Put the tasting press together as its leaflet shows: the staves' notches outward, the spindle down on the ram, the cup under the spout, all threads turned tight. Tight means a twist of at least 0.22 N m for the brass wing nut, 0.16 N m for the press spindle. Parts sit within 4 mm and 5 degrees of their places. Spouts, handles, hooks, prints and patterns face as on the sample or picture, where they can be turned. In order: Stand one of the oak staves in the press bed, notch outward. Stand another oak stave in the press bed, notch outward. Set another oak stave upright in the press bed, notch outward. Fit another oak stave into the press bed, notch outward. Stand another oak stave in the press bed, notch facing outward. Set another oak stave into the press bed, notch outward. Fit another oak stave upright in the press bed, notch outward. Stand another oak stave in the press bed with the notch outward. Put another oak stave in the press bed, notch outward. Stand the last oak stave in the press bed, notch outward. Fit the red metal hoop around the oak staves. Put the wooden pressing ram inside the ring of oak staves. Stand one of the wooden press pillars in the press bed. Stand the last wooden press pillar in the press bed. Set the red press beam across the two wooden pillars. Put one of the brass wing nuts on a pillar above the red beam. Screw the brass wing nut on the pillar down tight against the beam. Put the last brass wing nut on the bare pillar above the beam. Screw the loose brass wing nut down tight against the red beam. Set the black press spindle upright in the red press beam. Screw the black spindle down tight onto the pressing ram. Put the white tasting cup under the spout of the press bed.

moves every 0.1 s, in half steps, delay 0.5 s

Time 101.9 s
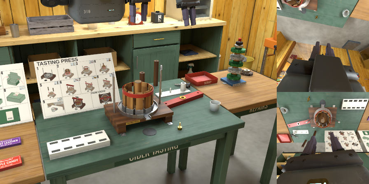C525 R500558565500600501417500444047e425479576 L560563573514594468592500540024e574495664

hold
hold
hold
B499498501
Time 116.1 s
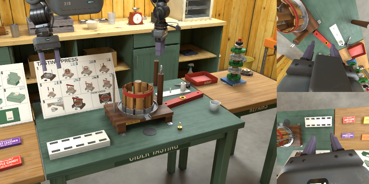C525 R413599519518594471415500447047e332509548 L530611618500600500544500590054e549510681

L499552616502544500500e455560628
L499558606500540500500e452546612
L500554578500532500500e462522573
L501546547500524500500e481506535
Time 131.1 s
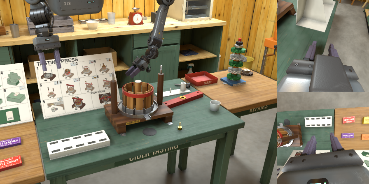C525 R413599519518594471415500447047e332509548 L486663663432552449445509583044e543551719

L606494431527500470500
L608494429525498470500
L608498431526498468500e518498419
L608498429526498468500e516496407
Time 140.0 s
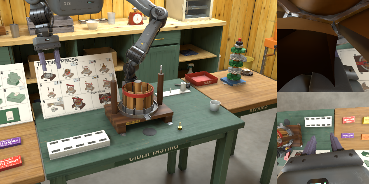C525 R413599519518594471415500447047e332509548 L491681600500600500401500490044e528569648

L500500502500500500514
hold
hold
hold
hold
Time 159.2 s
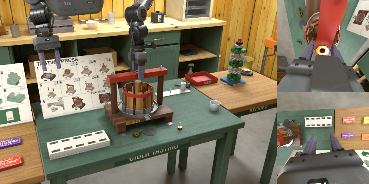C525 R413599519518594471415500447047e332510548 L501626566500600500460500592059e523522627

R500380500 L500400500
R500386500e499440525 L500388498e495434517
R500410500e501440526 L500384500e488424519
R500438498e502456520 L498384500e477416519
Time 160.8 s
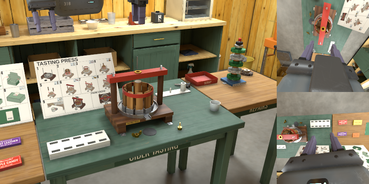C525 R413560519518594471415500447047e330491556 L500560565500600500460500592059e512478639

B528526466
B536533457
B539536454
B537533457
B529526465
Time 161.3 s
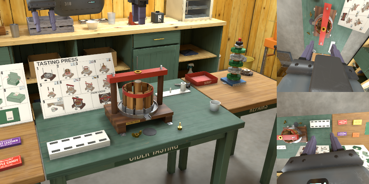C525 R413560518517594470414500449047e330491557 L501560563500600500462500592059e514478638

B518516478
hold
hold
hold
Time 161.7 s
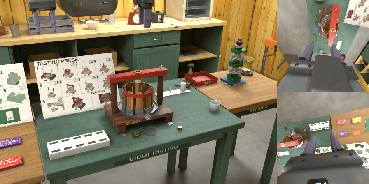C525 R415560512513594468408500461047e338491562 L508560544500600500476500597059e532478615

hold
hold
hold
R500504500 L500504500
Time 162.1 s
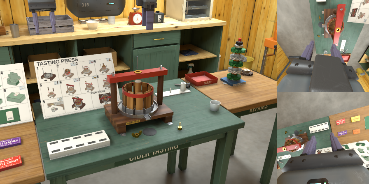C525 R414560510512594468406500465047e341491563 L509560538500600500479500598059e536478608

R500516500e500516500 L500516500e500516500
R500530500e500532500 L500530500e500532500
R500542502e500542500 L500542502e500542500
R500548500e500544498 L500548500e502544500
R500550500e500544498 L500550500e502546498
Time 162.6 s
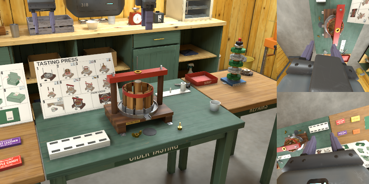C525 R414560510512594468406500465047e340491563 L509560538500600500479500598059e535478608

R500546500e500544498 L500546500e502544498
R500540500e500540500 L500540500e500540500
R500538500e500538502 L500538500e500538500
R500538500e500538500 L500538500e500538500
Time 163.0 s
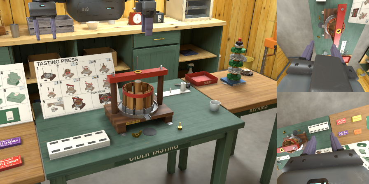C525 R414567510512594468406500465047e340497563 L509568538500600500479500598059e536484608

R500538500e500538500 L500538500e500538500
R500538500e500538500 L500538500e500538500
R500538500e500540500 L500540500e500538500
R500538500e500540500 L500538500e500538500
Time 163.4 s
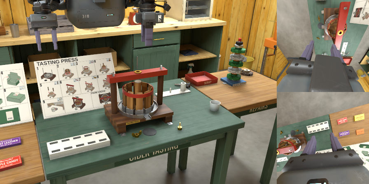C525 R414577510512594468406500465047e340506563 L509578538500600500479500598059e536494608

R500536500e500538502 L500536500e500538500
R500530500e500534502 L500530500e496536503
R500518500e501526504 L500518500e496524503
hold
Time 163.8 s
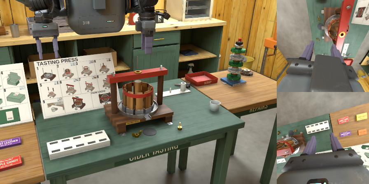C525 R414586510512594468406500465047e340515563 L509586538500600500479500598059e536502608

hold
hold
hold
hold
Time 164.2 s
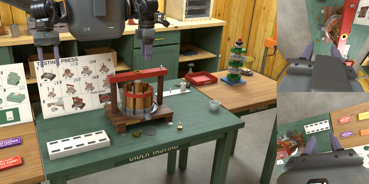C525 R414593510512594468406500465047e340523563 L509594538500600500479500598059e536511608

L495526495500498500481
L491556487500494500500
L486584482500492500500
L485602477500490500500
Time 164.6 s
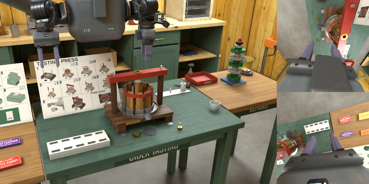C525 R414593510512594468406500465047e340524563 L509594538500600500479500598059e535512608

L482614473500490500500
L482614473500490500500e483566459
L483616475498490500500e480566461
L483616475498490500500
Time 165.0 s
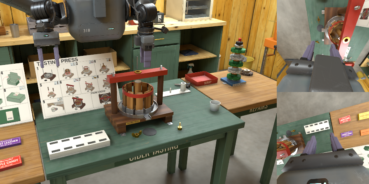C525 R414593510512594468406500465047e340524563 L508602537500600500476500597047e536515606

L483616475498490500500
L483614475500490500500
L485612479500490500500
L488604480498490500500
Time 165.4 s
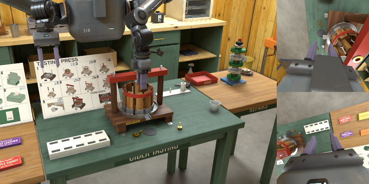C525 R414593510512594468406500465047e340524563 L504626531500600501469499595040e533529596

L493582487498492500500e480572490
L497558495
L500530498
hold
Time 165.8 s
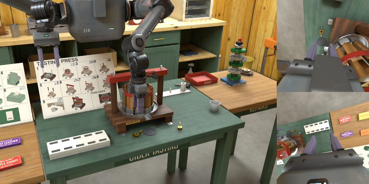C525 R414593510512594468406500465047e340524563 L500652526500600501462499592040e527547588

hold
hold
hold
hold
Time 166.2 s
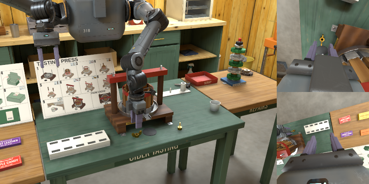C525 R414593510512594468406500465047e340525563 L499668523500600501458499591040e522562585

hold
L502520500500498498500
L502542500500496498500
L500552500500494500500e488552500
L502548498
L502540500500498500500
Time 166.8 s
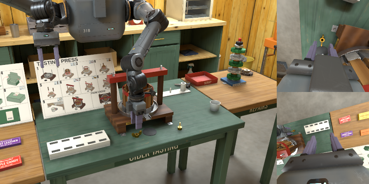C525 R414593510512594468406500465047e340525563 L499668523500600500458500591040e522563585

L500530500
L500516500
hold
hold
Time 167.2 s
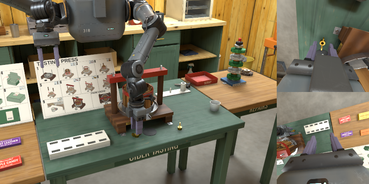C525 R414593510512594468406500465047e340525563 L499677523500600500455500589040e519569585

L500500498500500500460
hold
L500500500
hold
